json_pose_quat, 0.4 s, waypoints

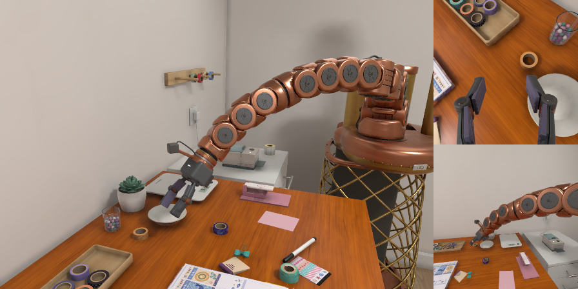R 715 -548 90, 56 -40 -72, -65 -76 -8, 58. Camera 1359 -204 474, -90 -31 -29, -33 94 1
{"arm": {"position": [0.715, -0.548, 0.090], "rotation": [0.092, 0.865, -0.336, 0.361], "gripper": 0.058}}

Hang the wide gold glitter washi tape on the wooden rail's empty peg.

{"arm": {"position": [0.701, -0.564, 0.104], "rotation": [-0.006, 0.741, -0.538, 0.402]}}
